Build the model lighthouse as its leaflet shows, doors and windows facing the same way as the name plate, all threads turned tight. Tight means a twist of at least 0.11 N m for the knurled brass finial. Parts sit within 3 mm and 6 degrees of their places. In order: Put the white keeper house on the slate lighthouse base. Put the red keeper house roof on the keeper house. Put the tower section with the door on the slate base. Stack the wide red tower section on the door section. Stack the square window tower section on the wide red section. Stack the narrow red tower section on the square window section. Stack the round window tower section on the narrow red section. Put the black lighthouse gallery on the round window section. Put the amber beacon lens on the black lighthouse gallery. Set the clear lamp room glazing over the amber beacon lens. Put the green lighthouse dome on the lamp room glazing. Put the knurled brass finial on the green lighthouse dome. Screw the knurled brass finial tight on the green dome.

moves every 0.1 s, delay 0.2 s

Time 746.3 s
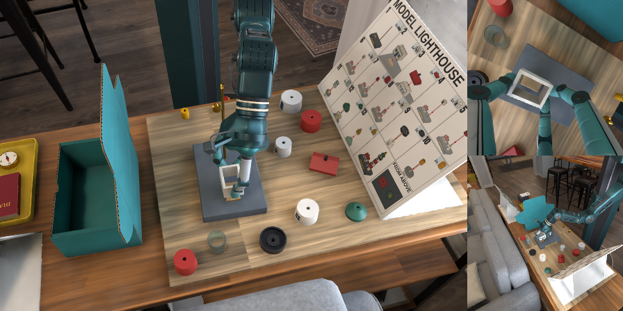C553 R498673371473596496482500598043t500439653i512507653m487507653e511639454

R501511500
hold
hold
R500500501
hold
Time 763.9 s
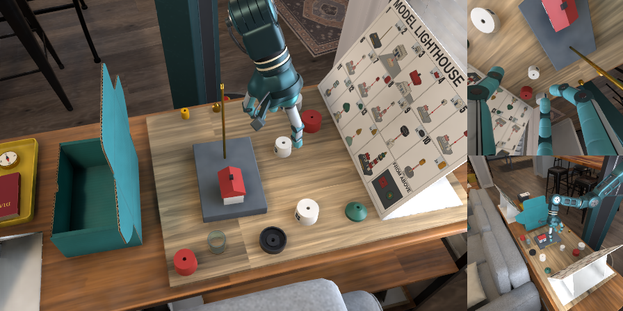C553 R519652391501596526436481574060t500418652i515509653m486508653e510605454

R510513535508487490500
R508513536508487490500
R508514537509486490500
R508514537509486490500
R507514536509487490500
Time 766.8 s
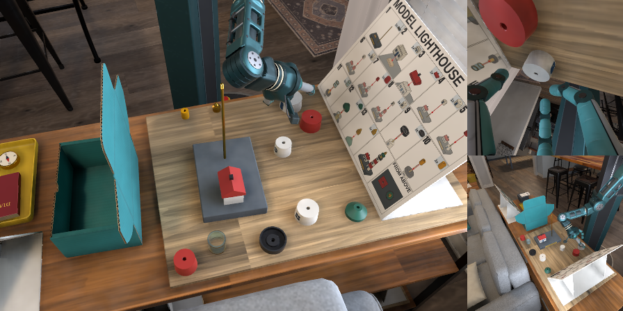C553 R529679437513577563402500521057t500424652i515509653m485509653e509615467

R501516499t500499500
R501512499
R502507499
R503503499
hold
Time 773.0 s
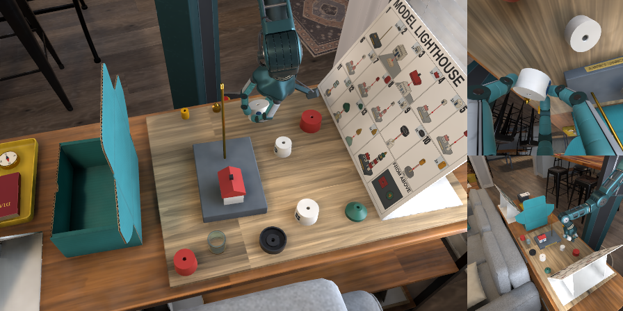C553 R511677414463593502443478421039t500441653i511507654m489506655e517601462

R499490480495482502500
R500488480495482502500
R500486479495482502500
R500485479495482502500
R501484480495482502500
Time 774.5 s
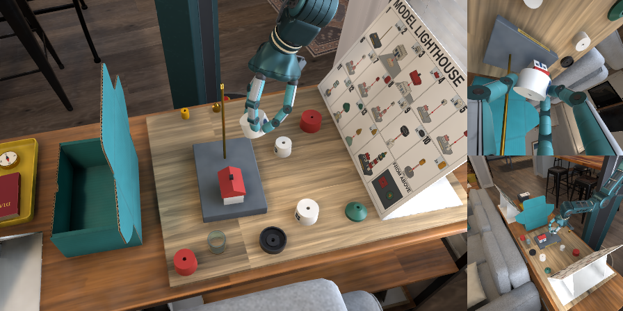C553 R513648380478581445540456419039t500441653i511507654m489506655e521601462

R503466491498484510500
R502466494499485511500
R499466497500485512500
R493469502501487513500
R487473508503489514500
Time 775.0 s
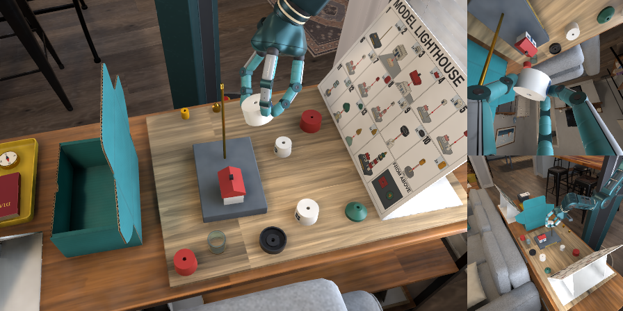C553 R515631375484575436567461437039t500441653i511507654m489506655e523600462

R481481514505492515500
R477487518507494515500
R477494520508496513500
R479499518507498510500
R486507512504499507500
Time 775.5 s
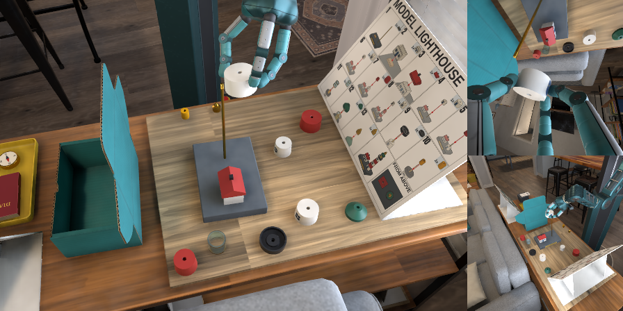C553 R507616380477575438587487452039t500441653i511507654m489506655e523602464

R493513506502500504500
R498510503
hold
R501500500500500500500
hold
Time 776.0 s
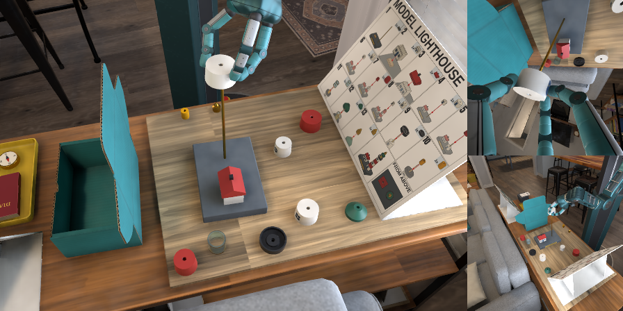C553 R500620386470577443588500453039t500441653i511507654m489506655e521605469

R500500500
R500501500500499499500
R500503501500498498500
R500504501500497497500
R499503501499498497500
R499504501
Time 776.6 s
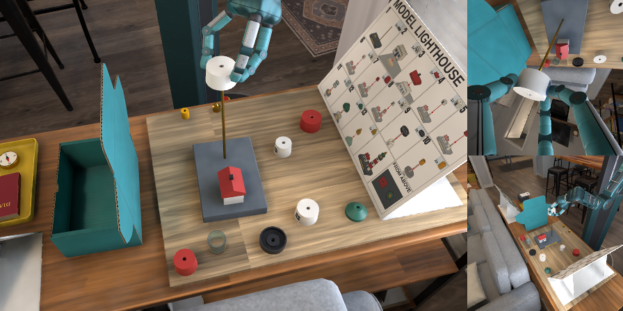C553 R501621386472577443589499455039t500441653i511507654m489506655e521605469

R500505501500499500500
R501505500
R501505500500500500500
R500505500
R500504500
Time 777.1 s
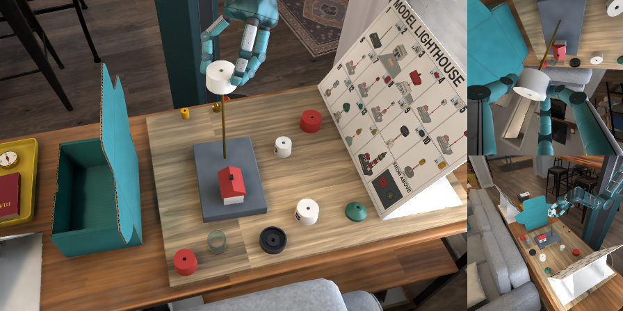C553 R501623386475577442590497457039t500441653i511507654m489506655e520606471

R500502500
hold
R500500500
hold
R500501500
R500507500
R500515500
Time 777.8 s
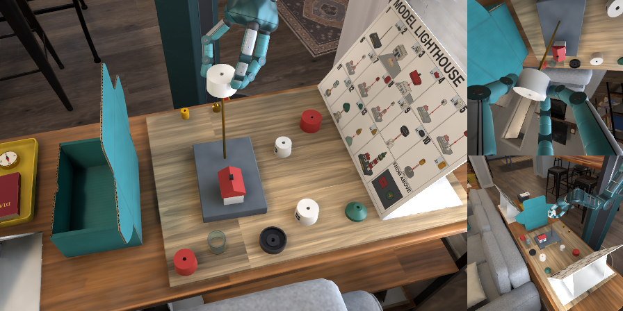C553 R501625386475577442590496457039t500441653i511507654m489506655e520606471

R500523500
R500529500
R500534500
R500537500
R500538500
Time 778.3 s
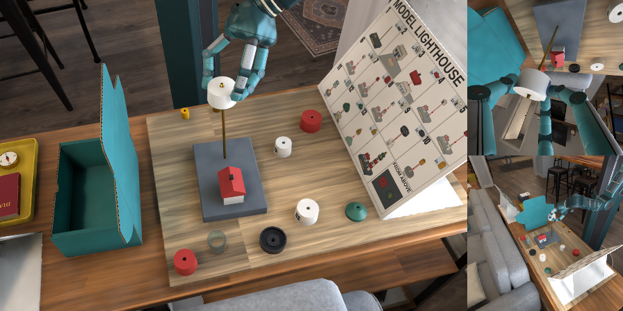C553 R501632386475577442590496457039t500441653i511507654m489506655e519608474

R500537500
R500538500
R500538500
R500538500
R500536500
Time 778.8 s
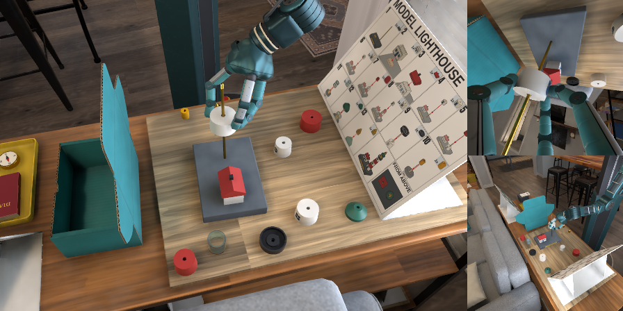C553 R501655386475577442590496457039t500441653i511507654m489506655e519609477

R500533500
R500529500
R500524500
R500519500
R500514500
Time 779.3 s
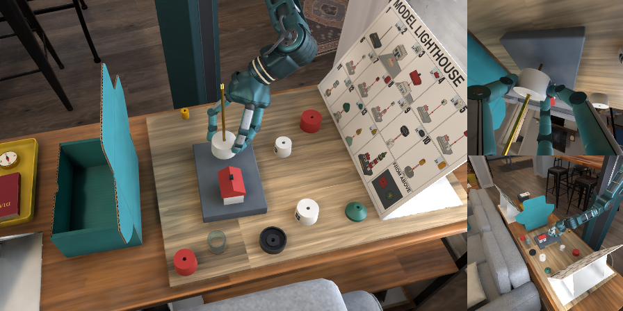C553 R501674386475577442590496457039t500441653i511507654m489506655e520608474

R500510500
R500505500
hold
hold
Rt500493499i502501500m498501500
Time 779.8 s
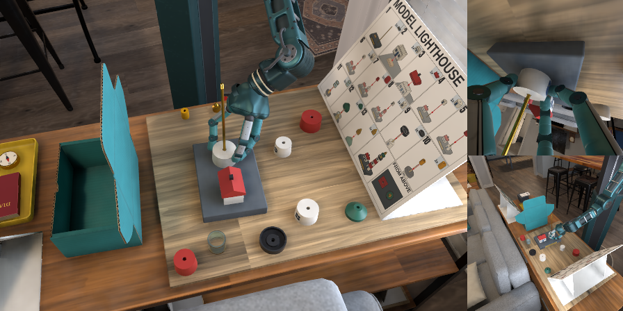C553 R501681386475577442590496457039t500441653i511507654m489506655e520606470

Rt500491499
Ri503501500m497501500
Rt500494499m497501500
Rt500498500m499501500
Rt500499501m498501500
Ri502501500m498501500
Rt500499501i503501500m497501500
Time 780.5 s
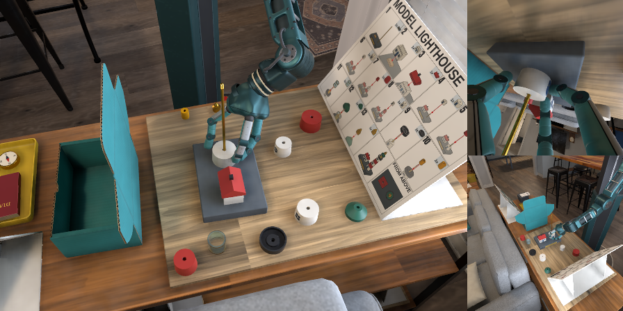C553 R501681386475577442590496457051t500431652i514508654m486508654e520606470

Rt500498501
Rt500497500
Rt500497500i501500499m499501499
Rt500496499
R501499501t500497500i500500499m500500499
R504493505t500497500i499499499m501499499
R507486510t500498500
R508482512t500497500
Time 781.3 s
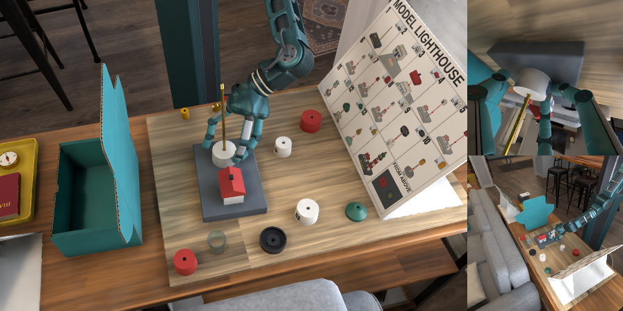C553 R501681386475577442590496457058t500426652i516509653m483510653e520606470

R507483512
R505490507
hold
R500500500
hold
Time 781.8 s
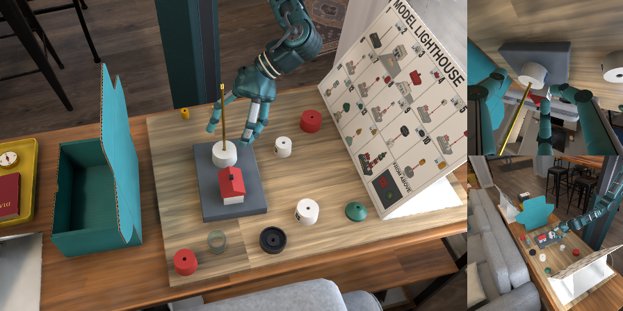C553 R504673392475577442590496457059t500422652i515509653m484509653e520611480

hold
R507499503502498497500t500514500i511507500m489506500
R514499506503496494500t500520500
R520499509504494492500t500522500
R524498511505492491500t500517500
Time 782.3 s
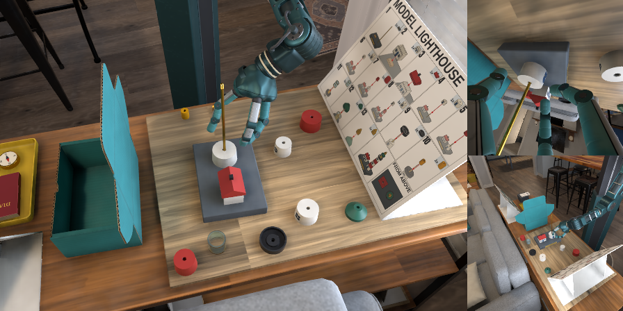C553 R505673392477579442591495458059t500425653i517510653m483510653e520611480

R528497513506490490500t500513500
R530497514507490488500t500512500
R530497516507489488500t500512500
R529496517506489488500t500512500
R528497518505489488500t500509500
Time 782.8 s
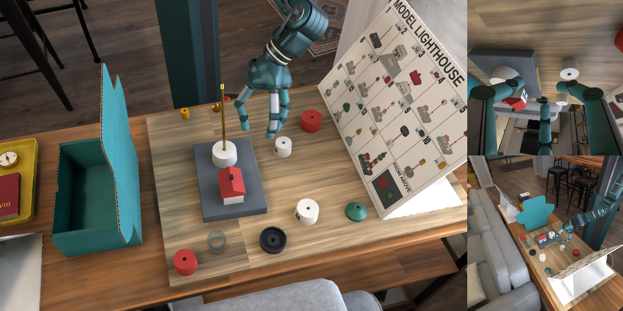C553 R518672398497585448594484469056t500452653i527515653m474515653e519613486

R528497518505489488500t500506498i491495497m508495497
R526498518506489489500t500502500i500500499m499500500
R524500516505489489500t500503499i498499499m502499499
R521506514504491490500t500503501i504503501m496502501
R516510511503493493500
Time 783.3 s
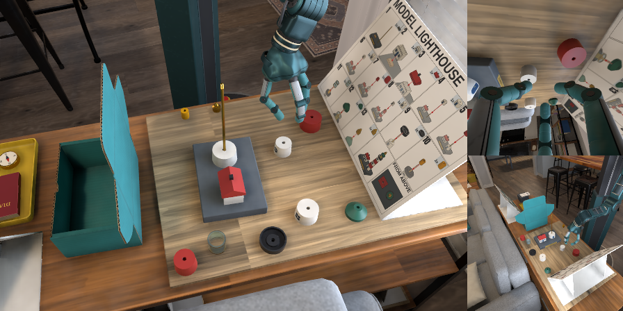C553 R536671409528588462593465487040t500466652i522513651m477513651e518615492

R508514506
R502516501500499499500
R500511500
R499503500
hold
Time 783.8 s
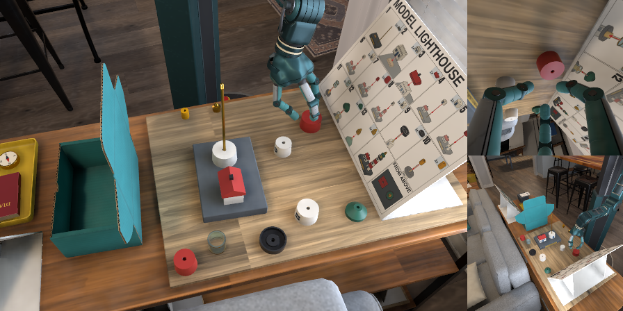C553 R543676414541586469589456495044t500469653i526515652m474515652e518616494

hold
Rt500511500i511506500m509495500
Ri518510503
Ri518510502
Ri518511501
Ri516509499
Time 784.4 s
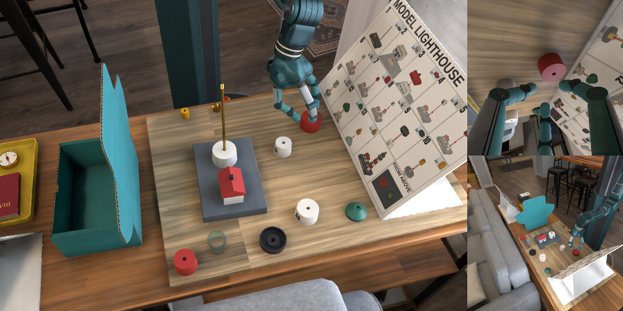C553 R543677414541586469589455495041t500477653i534520653m479512653e517616494

Ri513508498
hold
hold
hold
R501509501
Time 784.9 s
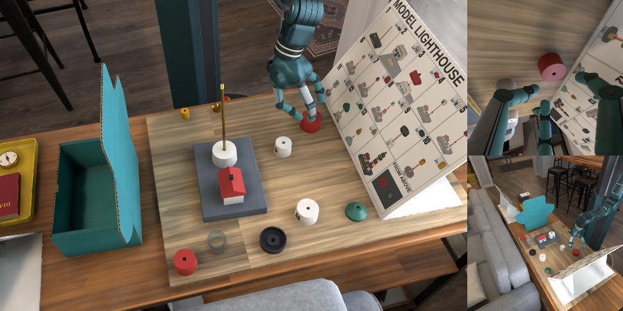C553 R543677414541586469589456495053t500480653i556532653m483510652e517616494

R501517502
R501520502
R500518501
R500515500
R501511501
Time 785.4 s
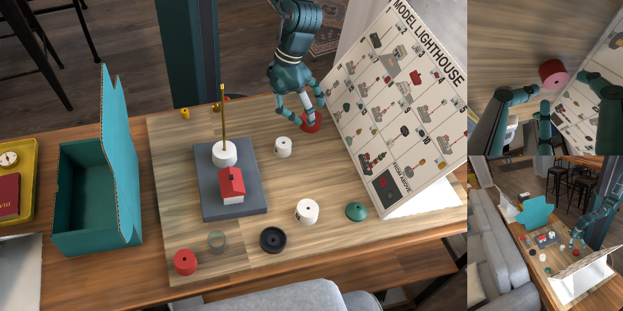C553 R543683414541586469589455495054t500480653i558534653m483510652e518615494

R501507502
R501503502
R501501501
hold
hold
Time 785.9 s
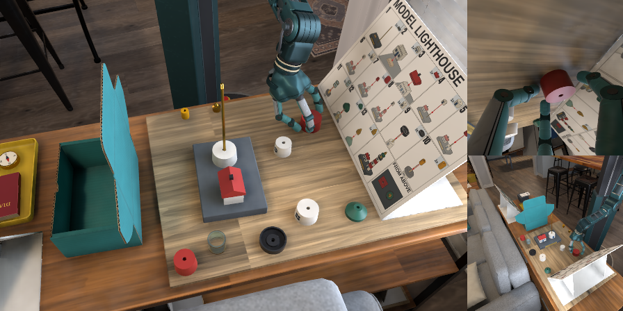C553 R543688415541586469589455495054t500480653i558534653m483510652e518615494

Ri494496501m503499501
Rt500503501
Ri494496501
Rt500503500i494496500m503498500
Ri494496501m503498500
Ri494496500m504498499
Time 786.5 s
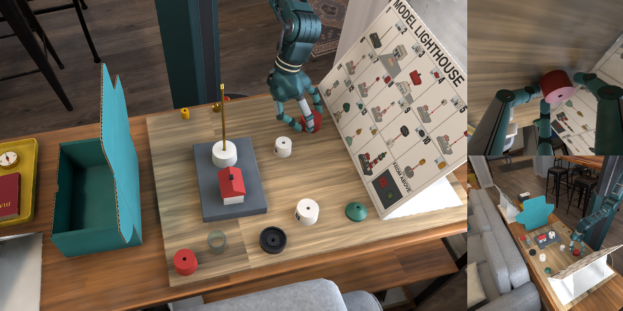C553 R544689415541586469589456495048t500482653i553531653m485509653e518615494

Ri495497500
Ri494497500m503498499
Rt500501500m505497498
Rt500502500
Rm505497498
Rm506497497
R500498501
R500489501
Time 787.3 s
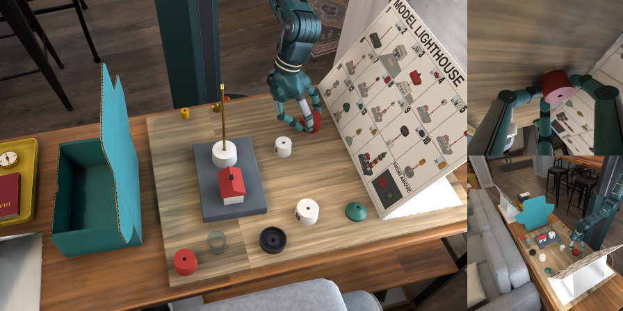C553 R544689415541586469589456495039t500484653i547527654m488507653e518615494

R500478499
R496468494
R492462488501499500500m499501501
R488458483501498500500
R485456479500497500500m498501501
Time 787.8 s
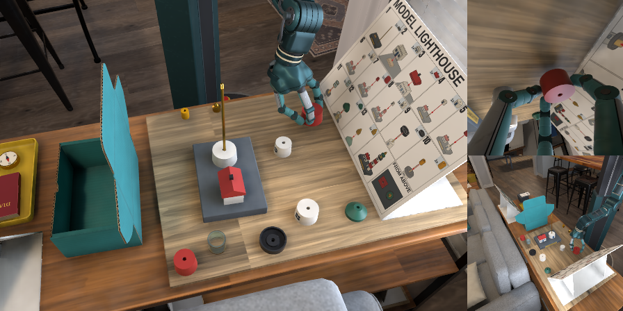C553 R543680414541586469589456495038t500485653i548528654m490506652e518616494

R482456479500497500500
R480456479500497499500m501500499
R479456479500497499500m502499498
R478457480500497500500
R476457481500496500500
